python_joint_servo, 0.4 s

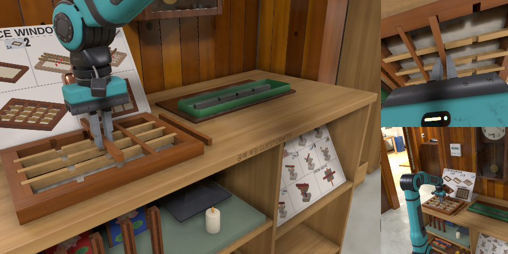R joints -42 -1 119 -1 61 21, 470 362 53, 2 1 -100, -35 94 0, 11. Camera -112 325 307, 89 -23 -39, -26 -96 -4
arm.servo_j([-0.728, -0.019, 2.078, -0.011, 1.059, 0.373])
arm.gripper.move(0.011)

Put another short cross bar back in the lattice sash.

arm.servo_j([-0.730, -0.016, 2.083, -0.010, 1.049, 0.374])
arm.gripper.move(0.000)
